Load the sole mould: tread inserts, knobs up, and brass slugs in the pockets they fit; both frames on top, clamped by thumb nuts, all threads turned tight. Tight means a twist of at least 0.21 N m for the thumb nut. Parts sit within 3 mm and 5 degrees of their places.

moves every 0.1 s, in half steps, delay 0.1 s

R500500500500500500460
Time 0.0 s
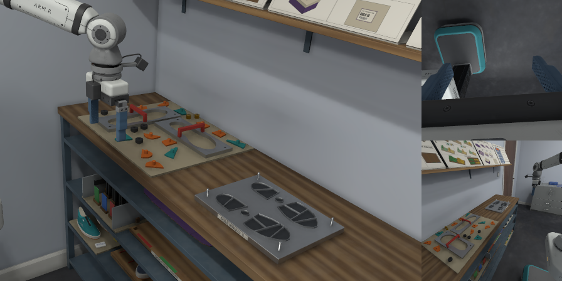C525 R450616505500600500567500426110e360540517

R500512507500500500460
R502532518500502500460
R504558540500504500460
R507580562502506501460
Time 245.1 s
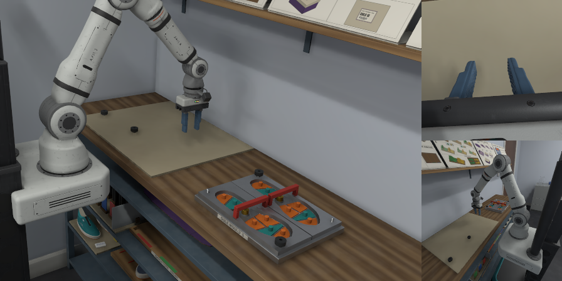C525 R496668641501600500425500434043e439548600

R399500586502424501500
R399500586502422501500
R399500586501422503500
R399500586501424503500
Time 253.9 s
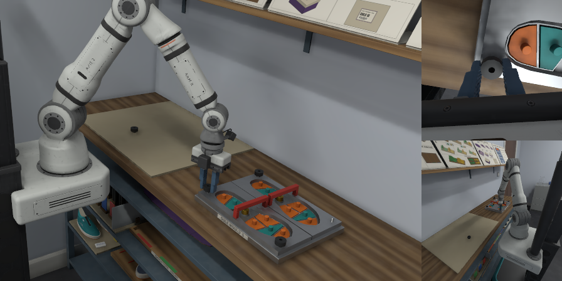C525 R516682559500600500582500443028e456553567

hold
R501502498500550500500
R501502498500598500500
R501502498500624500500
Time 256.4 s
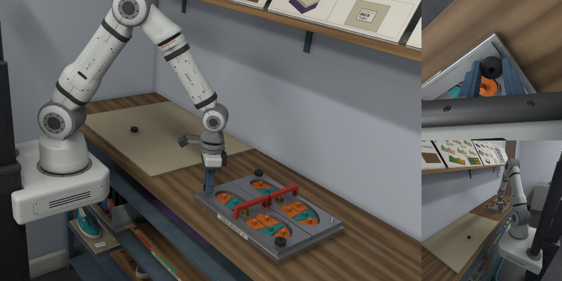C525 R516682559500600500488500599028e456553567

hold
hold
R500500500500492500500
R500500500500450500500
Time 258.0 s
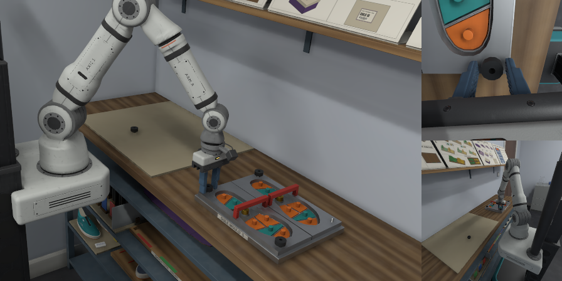C525 R516682559500600500435500424037e456553567

R498498499500372500500
R500500500500372500500
R500500500500374500500
R500500500500374500500
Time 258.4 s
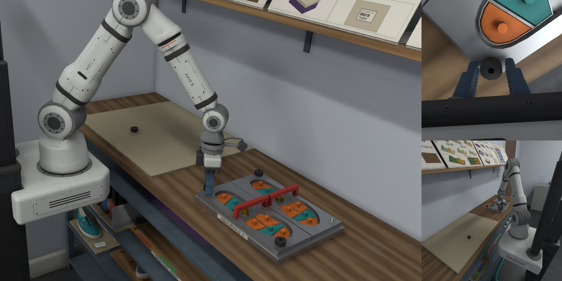C525 R516682559500600500518500402037e456553567

R500500500500374500500
R500500500500374500500
R500500500500374500500
R500500500500372500500
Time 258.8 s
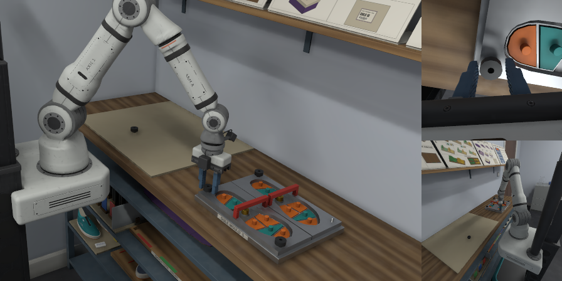C525 R516682559500600500587500451037e456553567

R500500500500372500500
R500500500501374498500
R500498500501374498500
R498498499500374500500
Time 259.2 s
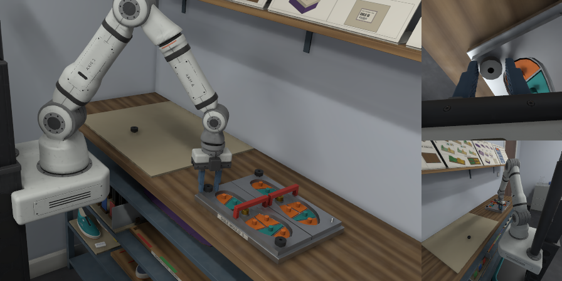C525 R516682559500600500593500537037e456553567

R500500500500380500463
R500500500500422500500
R500500500500468500500
hold
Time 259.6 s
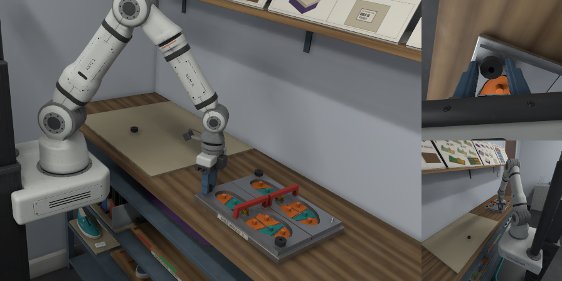C525 R516682559500600500540500592030e456553567

hold
hold
R500500500500508500500
R500500500500550500500
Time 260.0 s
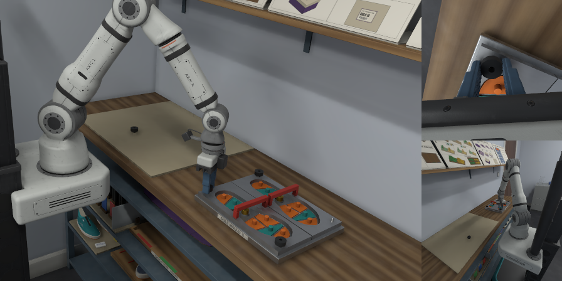C525 R516682559500600500539500592028e456553567

R500500500500596500500
R500500500500622500500
R500500500500626500500
R500500500500626500500
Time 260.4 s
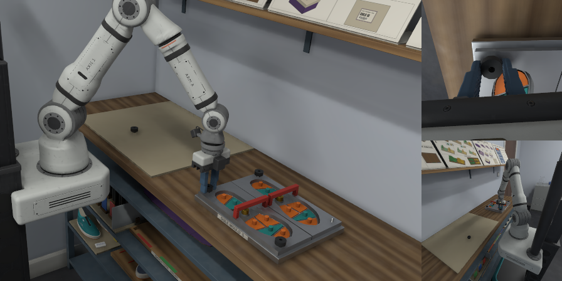C525 R516682559500600500581500558028e456553567

R500500500500626500500
R502500501500626500500
R502500501500626500500
R502500501500628500500
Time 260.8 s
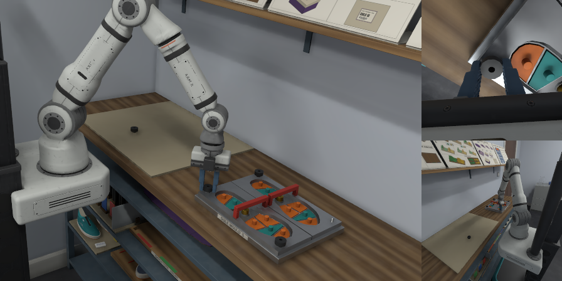C525 R516682559500600500597500474028e456553567

R502500501500628500500
R502500501500626500500
R503500499500626500500
R503500499500626500500
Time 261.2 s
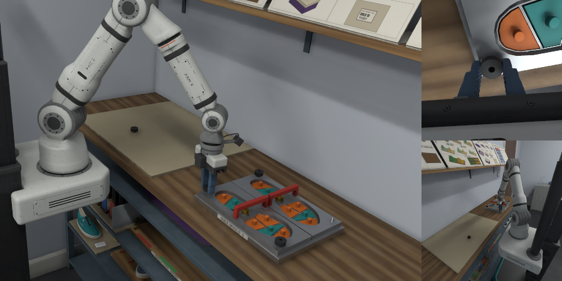C525 R516682559500600500541500409028e456553567

R503498499500628500500
R503498499500628500500
R503498499500626500500
R501498498500626500500
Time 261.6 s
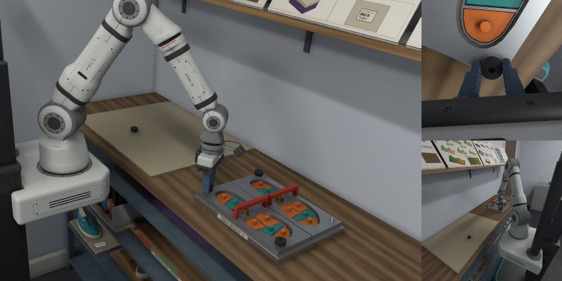C525 R516682559500600500446500416027e456553567

R501498498500626500500
R501498498500628500500
R501498498500628500500
R501498498500628500500
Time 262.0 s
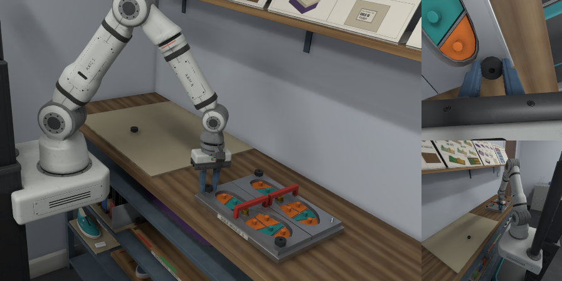C525 R516682559500600500403500478027e456553567

R501498498500626500500
R501498498499626502500
R501498498499626502500
R501498498500628500500
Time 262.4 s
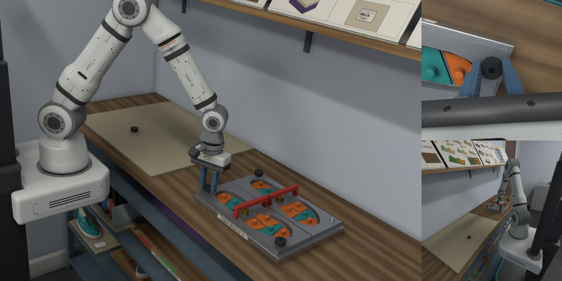C525 R516682559500600500428500570027e456553567

R501498498500620500500
R501498498500578500500
hold
hold
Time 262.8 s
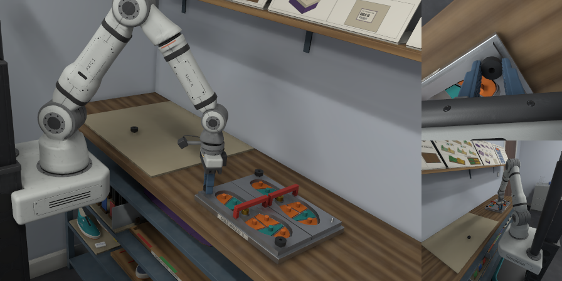C525 R516683559500600500486500599027e456553567

R501498498500500500500
hold
hold
R501498498500498500510
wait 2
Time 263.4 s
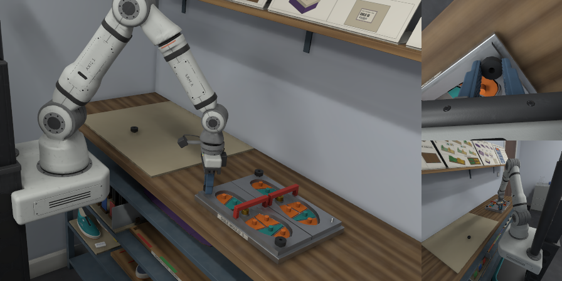C525 R516683559500600500488500599027e456553567

hold
hold
hold
R500500500500474500500
R500500500500428500500
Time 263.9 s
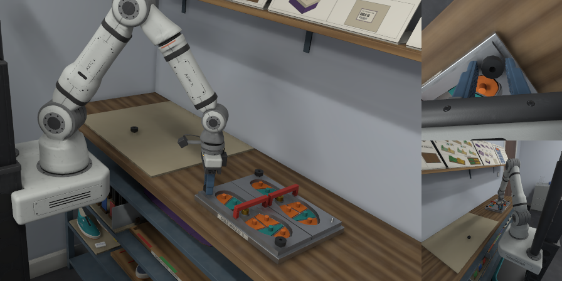C525 R516682559500600500488500599037e456553567

R500500500500390500500
R500500500500374500500
R500500500500372500500
R500500500500374500500
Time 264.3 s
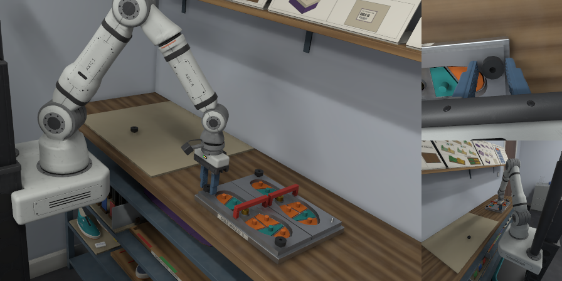C525 R516682559500600500430500572037e456553567

R500500500500374500500
R500498500500374500500
R499498502500372500500
R500500500500372500500
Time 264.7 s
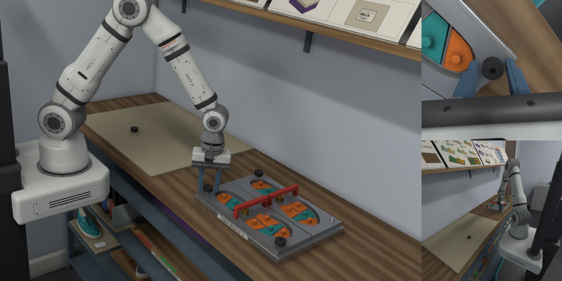C525 R516682559500600500400500492037e456553567

R500500500500374500500
R500500500500374500500
R500500500500374500500
R500500500500372500500
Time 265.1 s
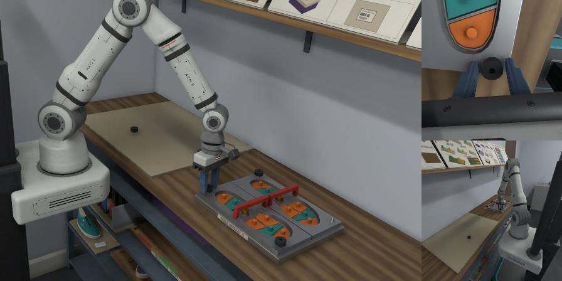C525 R516682559500600500443500417037e456553567

R500500500500374500500
R500500500500374500500
R498500499500374500500
R500500500500372500500
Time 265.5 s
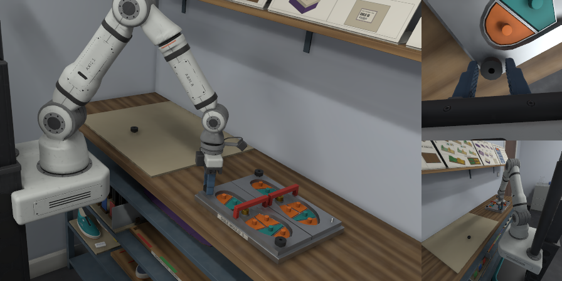C525 R516682559500600500528500404037e456553567

R500498500500372500500
R500498500500374500500
R500500500500374500500
R500500500500374500500
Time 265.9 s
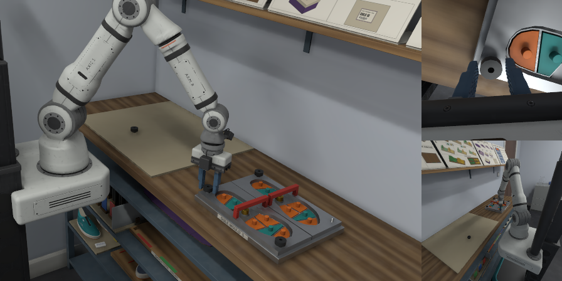C525 R516682559500600500592500461037e456553567

R500500500500372500500
R500500500501374498500
R500500500501374498500
R500500500500374500500
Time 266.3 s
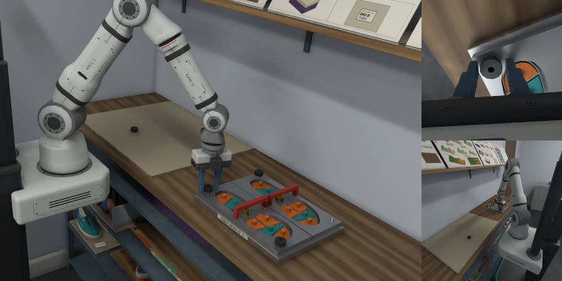C525 R516682559500600500588500547037e456553567

R500498500500398500463
R500500500500446500500
hold
hold
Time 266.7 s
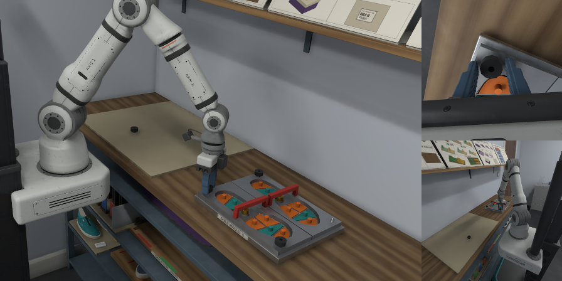C525 R516682559500600500540500592037e456553567

hold
hold
R500500500500526500500
R500500500500574500500
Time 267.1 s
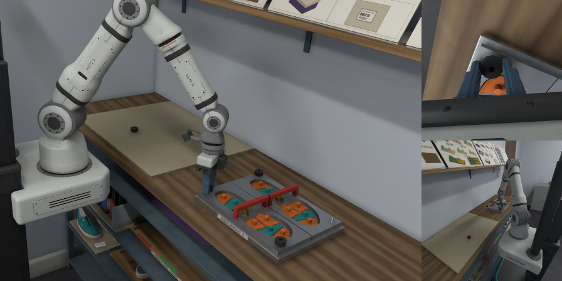C525 R516682559500600500539500592029e456553567

R500500500500612500500
R500500500500624500500
R500498500500626500500
R500498500500626500500
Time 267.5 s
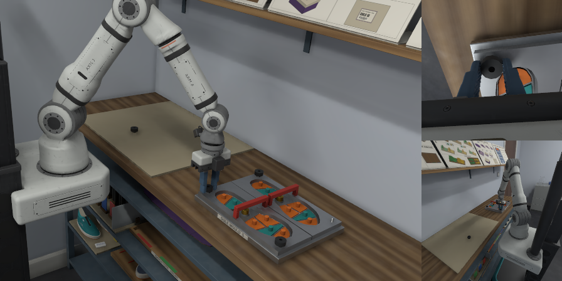C525 R516682559500600500587500549029e456553567

R502498501500628500500
R502498501500628500500
R502498501500626500500
R502498501500626500500
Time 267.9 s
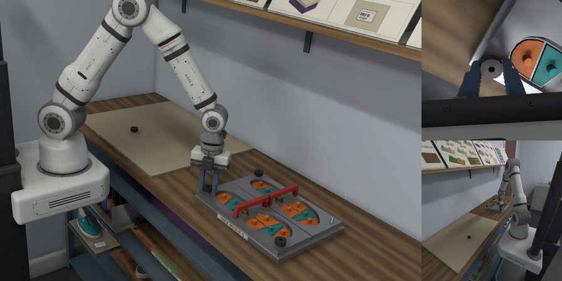C525 R516682559500600500593500464029e456553567

R502498501500626500500
R503498499500628500500
R503498499502628501500
R503498499502626501500
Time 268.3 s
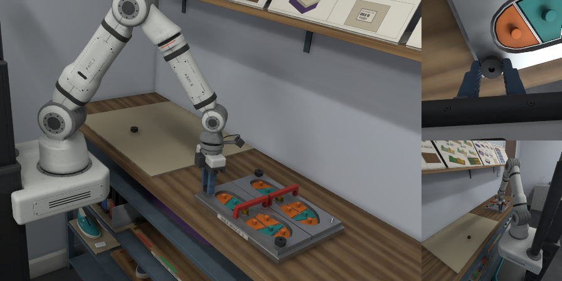C525 R516682559500600500531500405029e456553567

R503498499500626500500
R503498499500626500500
R504498498500628500500
R504498498500628500500
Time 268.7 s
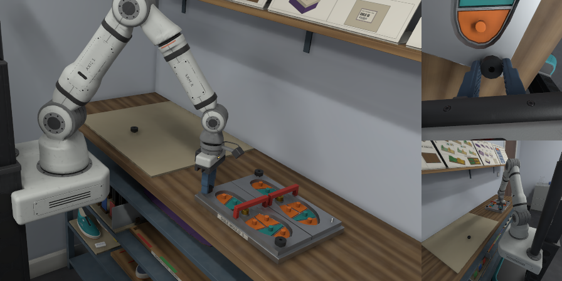C525 R516683559500600500446500416029e456553567

R502498497500628500500
R502498497498626499500
R502498497499626502500
R502498497499626502500
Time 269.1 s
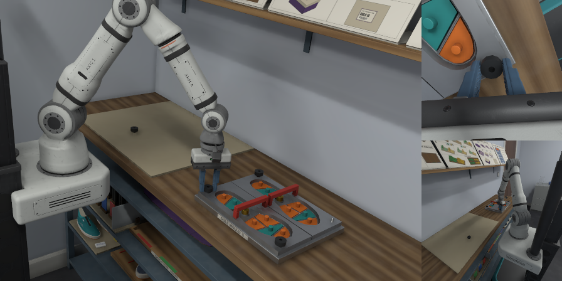C525 R516683560500600501401500489029e456553567

R502498497499628502500
R499498497497626501500
R499498497499626502500
R499498497500626500500
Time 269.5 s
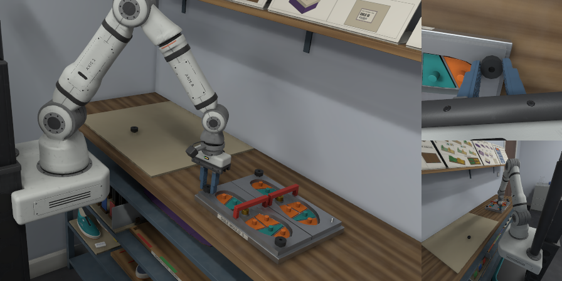C525 R516683559500600500428500570029e456553567

R499498497500602500500
R499498497500554500500
hold
hold
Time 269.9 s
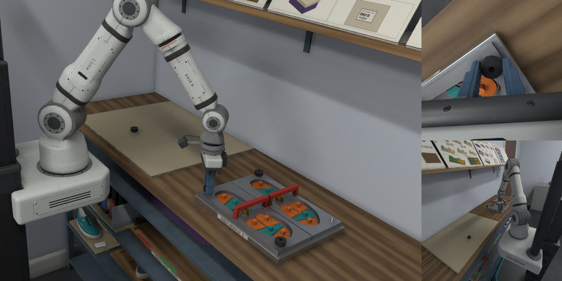C525 R516683559500600500488500599029e456553567

hold
R498496499500500500510
R498496499500500500508
hold
hold
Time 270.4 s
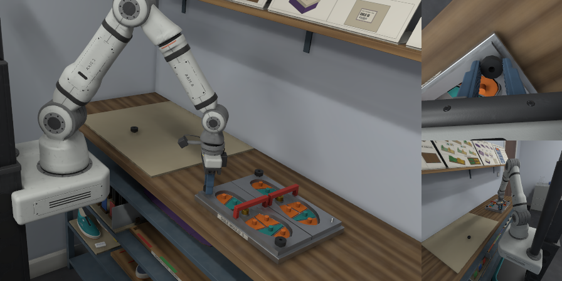C525 R516682559500600500489500599034e456553567

R500500500
hold
R500500500500474500500
R500500500500430500500
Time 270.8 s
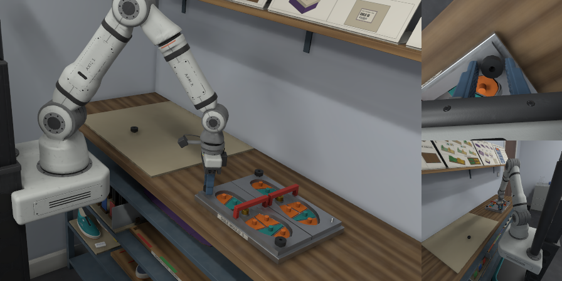C525 R516682559500600500488500599037e456553567

R500500500500396500500
R500500500500384500500
R500500500500384500500
R500500500500384500500
